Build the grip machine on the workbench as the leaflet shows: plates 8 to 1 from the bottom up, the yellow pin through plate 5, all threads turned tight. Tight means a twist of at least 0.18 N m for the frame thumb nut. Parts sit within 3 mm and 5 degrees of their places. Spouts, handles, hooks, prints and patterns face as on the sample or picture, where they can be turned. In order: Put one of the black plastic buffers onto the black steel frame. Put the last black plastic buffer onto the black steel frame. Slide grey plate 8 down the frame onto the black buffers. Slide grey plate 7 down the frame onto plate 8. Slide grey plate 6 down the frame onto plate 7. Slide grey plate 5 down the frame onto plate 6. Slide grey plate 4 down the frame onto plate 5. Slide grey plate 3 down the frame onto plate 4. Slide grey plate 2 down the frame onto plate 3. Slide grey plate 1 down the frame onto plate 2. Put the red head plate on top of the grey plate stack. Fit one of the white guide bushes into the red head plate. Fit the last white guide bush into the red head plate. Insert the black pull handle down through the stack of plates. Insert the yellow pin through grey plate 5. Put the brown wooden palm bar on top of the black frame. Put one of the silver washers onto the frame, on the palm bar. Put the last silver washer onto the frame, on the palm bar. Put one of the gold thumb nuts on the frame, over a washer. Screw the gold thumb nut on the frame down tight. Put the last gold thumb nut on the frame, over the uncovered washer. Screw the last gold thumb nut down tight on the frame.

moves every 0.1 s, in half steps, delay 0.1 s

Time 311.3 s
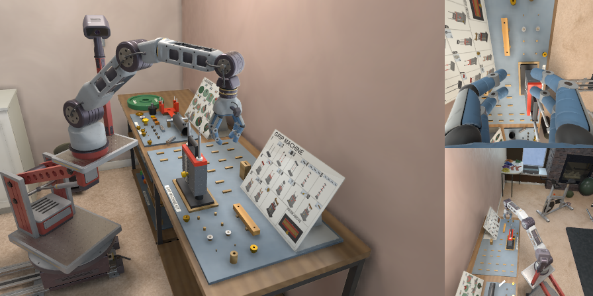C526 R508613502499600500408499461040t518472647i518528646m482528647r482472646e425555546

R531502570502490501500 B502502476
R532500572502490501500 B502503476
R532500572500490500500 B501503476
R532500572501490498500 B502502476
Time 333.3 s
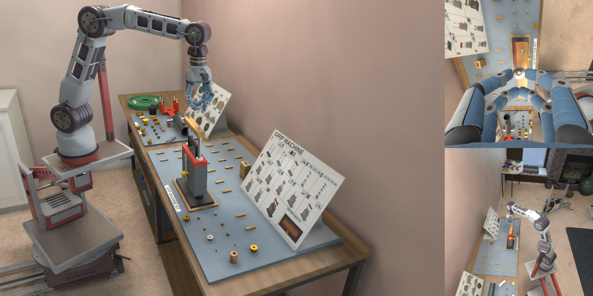C526 R481595534500600499408500461016t518485646i518516645m482505646r482495645e390527558

R452516591
R465522570
R477522545
R490516520
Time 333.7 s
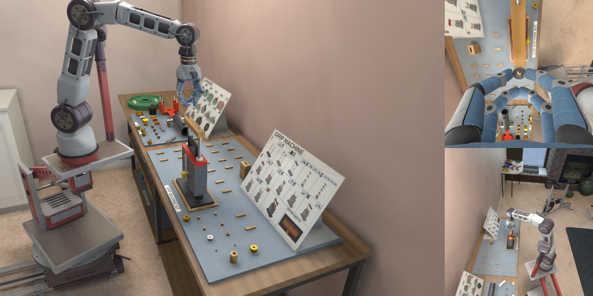C526 R471599552500600499408500461016t518485646i518516645m482505646r482495645e379523565

R497504507
hold
hold
R501510498
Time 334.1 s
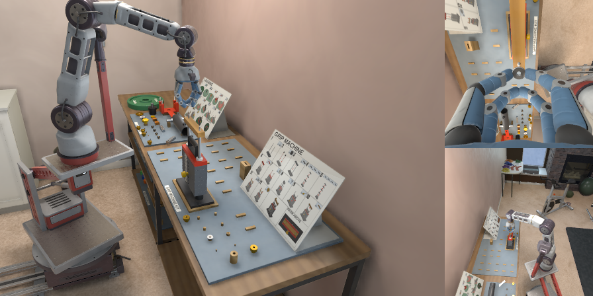C526 R470600555500600500408500461016t518485646i518516645m482505646r482495645e377522566

R500522500
R500528500
R500528500
R501528498500502500500
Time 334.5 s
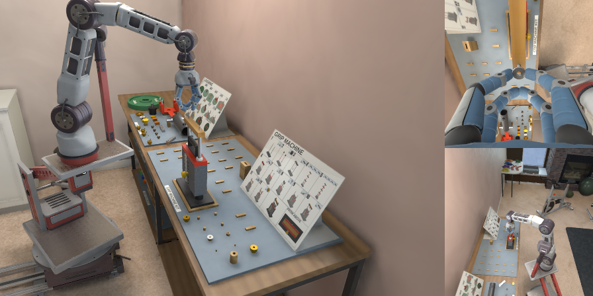C526 R470605555500600500408500461016t518485646i518516645m482505646r482495645e378523566

R500526500
R500522500
R500516500
R500508500
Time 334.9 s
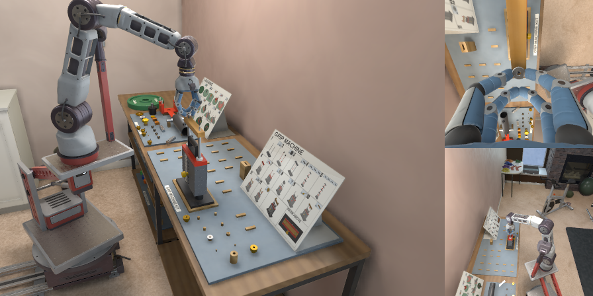C526 R470610555500600500407500462016t518485646i518516645m482505646r482495645e379523566

R500502500
hold
hold
R500506500
R500512500
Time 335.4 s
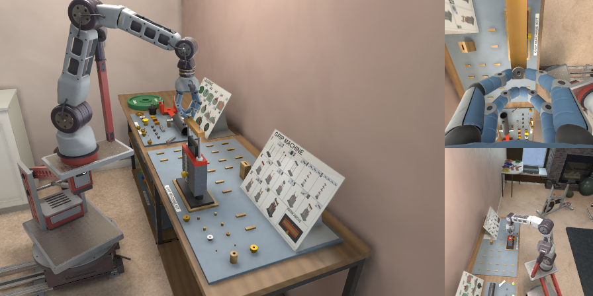C526 R470611555500600500407500462016t518485646i518516645m482505646r482495645e380523566

R500512500
hold
hold
R500500500
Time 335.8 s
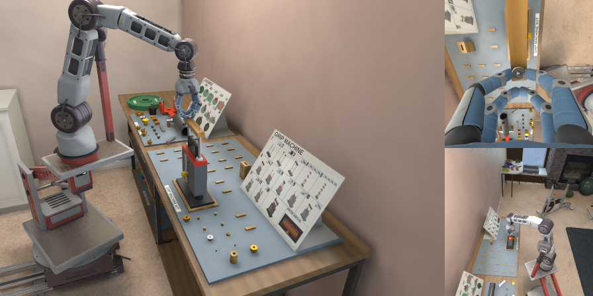C526 R470612554500600500407500462016t518485646i518516645m482505646r482495645e380523566

hold
hold
hold
Rt500506498i500492498m500490496r500509496
Rt500501500i500499500m500498500r500502500
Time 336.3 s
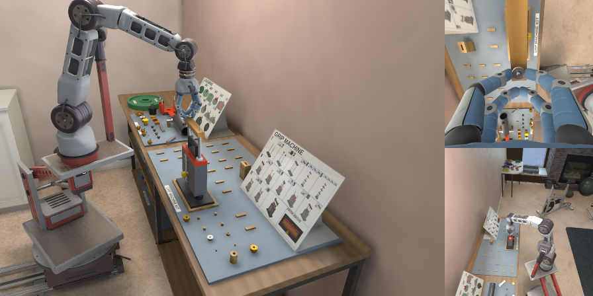C526 R470612555500600500407500462016t518485646i518516645m482505646r482495645e380523566

Rt500499500i500501500m500501500r500499500
Rr500499500
Rt500499499i500501499m500501499r500499499
hold
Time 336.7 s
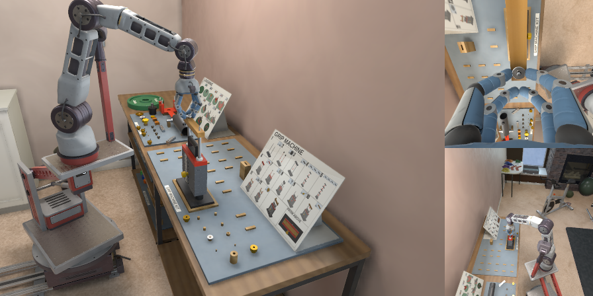C526 R470612555500600500407500462019t518483646i518518645m482507647r482493646e380523566

Rt500496500i500504500m500503500r500497500
Rt500494500i500507501m500509500r500490500
Rt500494501m500512501r500487501
Rt500497501m500512501r500489501
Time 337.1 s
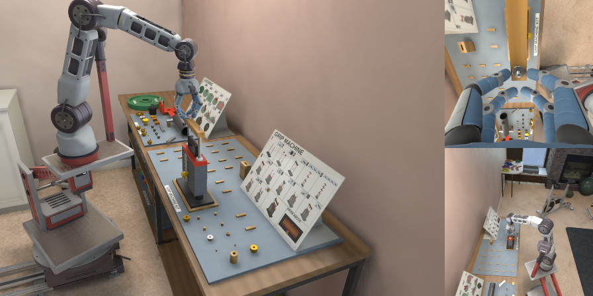C526 R470612554500600500407500462026t518479646i518521645m482510646r482490646e380523566

Rt500500501i500501501m500508500r500493501
Rt500502500
Ri500498501r500498500
hold
Ri500498500
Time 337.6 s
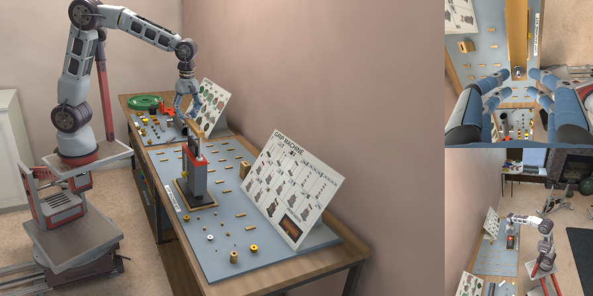C526 R470612555500600500407500462030t518478646i518524647m482522646r482479647e380523566

hold
hold
R500482500
R503464493t500498500i500501500m500502500r500498500
R510460463t500497500i500502500r500497500
